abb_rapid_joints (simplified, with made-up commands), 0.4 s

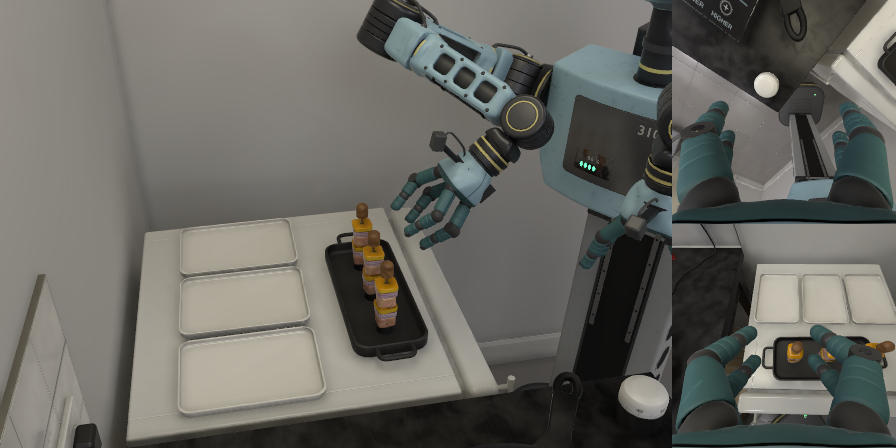R joints 124 34 -107 129 -106 102 32, 452 -161 240, 61 -41 -67, -56 -83 0, 54, tips 19 -36 131, 19 35 131, -19 36 131, -19 -35 131. L joints 119 47 -89 109 -64 104 -25, 398 165 284, 0 0 -100, 0 -100 0, 112, tips 19 66 131, 19 -66 131, -19 -66 131, -19 66 131. Torso joints 683. Base. Camera 1164 384 837, -59 -59 -56, -70 71 -1
T_ROB_R: MoveAbsJ [124.5,33.9,-107.0,128.7,-105.7,102.0,32.5], v10, fine, tool0;
T_ROB_R: g_MoveTo 54.4;
T_ROB_R: Set_thumb [18.6,-35.5,130.9];
T_ROB_R: Set_index [18.6,35.0,131.2];
T_ROB_R: Set_middle [-18.6,36.1,131.4];
T_ROB_R: Set_ring [-18.6,-35.1,130.7];
T_ROB_L: MoveAbsJ [118.6,47.5,-89.1,109.4,-63.9,103.9,-24.7], v10, fine, tool0;
T_ROB_L: g_MoveTo 111.7;
T_ROB_L: Set_thumb [18.6,66.1,131.0];
T_ROB_L: Set_index [18.6,-66.1,131.1];
T_ROB_L: Set_middle [-18.6,-66.1,131.1];
T_ROB_L: Set_ring [-18.6,66.1,131.0];
Set_torso [683.3];
Set_base [0.0,0.0,0.0];

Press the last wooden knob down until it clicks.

T_ROB_R: MoveAbsJ [126.7,32.5,-107.7,129.1,-103.2,101.5,34.0], v30, fine, tool0;
T_ROB_R: g_MoveTo 54.6;
T_ROB_R: Set_thumb [18.6,-35.7,130.9];
T_ROB_R: Set_index [18.6,35.1,131.2];
T_ROB_R: Set_middle [-18.6,36.2,131.3];
T_ROB_R: Set_ring [-18.6,-35.4,130.8];
T_ROB_L: MoveAbsJ [118.6,47.6,-89.2,109.5,-64.0,103.7,-24.7], v10, fine, tool0;
Set_base [0.1,-0.1,0.0];
